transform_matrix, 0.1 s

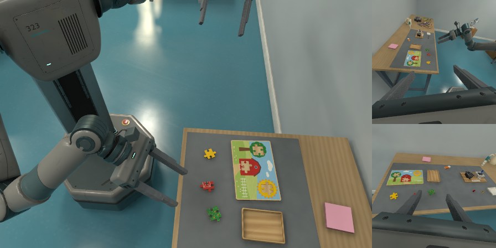R 687 4 936, 65 43 -63, 55 -83 0, 81. L 405 431 1083, 49 -68 -55, -64 -71 30, 128. Camera 920 -164 1602, -45 39 -81, 65 76 0
right matrix: 0.524 0.553 0.648 0.687 0.349 -0.833 0.429 0.004 0.777 0.001 -0.629 0.936; gripper: 0.081
left matrix: 0.595 -0.641 0.485 0.405 -0.208 -0.706 -0.677 0.431 0.776 0.302 -0.553 1.083; gripper: 0.128

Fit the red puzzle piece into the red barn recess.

right matrix: 0.644 0.293 0.707 0.687 0.179 -0.956 0.233 0.045 0.744 -0.023 -0.668 0.912; gripper: 0.074
left matrix: 0.593 -0.641 0.487 0.405 -0.208 -0.706 -0.677 0.431 0.777 0.300 -0.553 1.083
